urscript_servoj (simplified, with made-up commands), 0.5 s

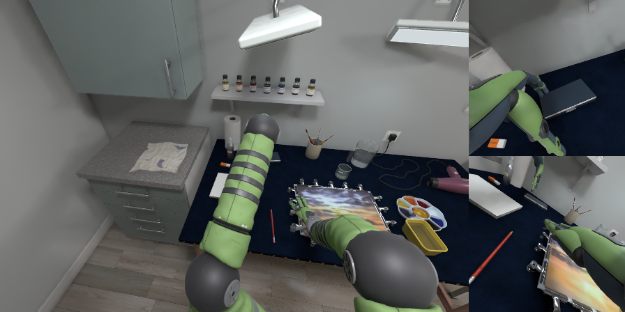R joints -62 74 -21 93 -15 -17 21, 519 328 49, 12 14 -98, 64 75 18, 31, tips 63 122 85, 27 162 112, 4 174 119. L joints 23 49 -37 74 40 11 -11, 636 772 101, 16 -7 -98, -48 -88 -2, 110, tips 15 22 143, 24 -104 144, 7 -103 144. Torso joints 508. Camera 18 76 852, 41 65 -64, 85 -53 0
right: servoj([-1.0747, 1.2876, -0.3709, 1.6213, -0.2553, -0.3006, 0.3700])
right: rq_move(187)
right: set_thumb([0.063, 0.122, 0.085])
right: set_index([0.027, 0.162, 0.112])
right: set_middle([0.004, 0.174, 0.119])
left: servoj([0.3939, 0.8587, -0.6501, 1.2847, 0.6973, 0.1986, -0.1910])
left: rq_move(17)
left: set_thumb([0.015, 0.022, 0.143])
left: set_index([0.024, -0.104, 0.144])
left: set_middle([0.007, -0.103, 0.144])
set_torso([0.508])

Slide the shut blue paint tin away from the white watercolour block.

right: rq_move(188)
right: set_index([0.027, 0.163, 0.112])
left: servoj([0.3787, 0.8155, -0.6412, 1.3530, 0.6900, 0.1754, -0.2076])
